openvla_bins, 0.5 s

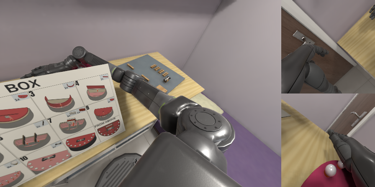R -466 -50 508, -50 71 50, -69 1 -72, 28, tips 55 104 74, 26 141 100, 4 153 102, -17 142 101, -40 123 85. L -692 23 80, -14 63 76, 34 75 -57, 96, tips 15 13 123, 23 -104 125, 6 -106 126, -10 -40 66, -21 -39 59. Base. Head -47 43. Camera 455, 14 -62 -77

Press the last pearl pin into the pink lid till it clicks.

117 101 118 125 146 152 76 128 128 128 128 128 128 128 128 128 128 128 128 128 128 128 128 128 128 128 128 128 255 128 128 128 128 128 128 128 128 128 128 128 128 128 128 128 128 128 128 128 128
